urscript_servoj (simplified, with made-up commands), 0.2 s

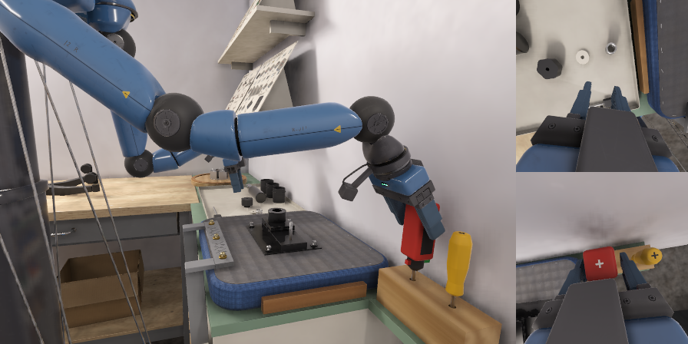R joints 4 46 52 10 -67 -19, 805 -226 185, 53 13 -84, 24 -97 0, 64. L joints 23 2 115 7 -107 -31, 448 346 118, 20 -4 -98, -18 -98 0, 39. Torso joints 804. Base. Camera 491 -733 368, 3 98 -17, 100 -3 1
right: servoj([0.0666, 0.8079, 0.9044, 0.1822, -1.1624, -0.3329])
right: rq_move(81)
left: servoj([0.4047, 0.0349, 2.0018, 0.1204, -1.8588, -0.5437])
left: rq_move(149)
set_torso([0.804])
set_base([0.000, 0.000, 0.0000])

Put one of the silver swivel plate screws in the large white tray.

right: servoj([0.0823, 0.7365, 1.1509, 0.1806, -1.3392, -0.3156])
left: servoj([0.2882, 0.0679, 1.9687, 0.0902, -1.8450, -0.3989])
left: rq_move(179)
set_base([0.000, 0.000, 0.0003])
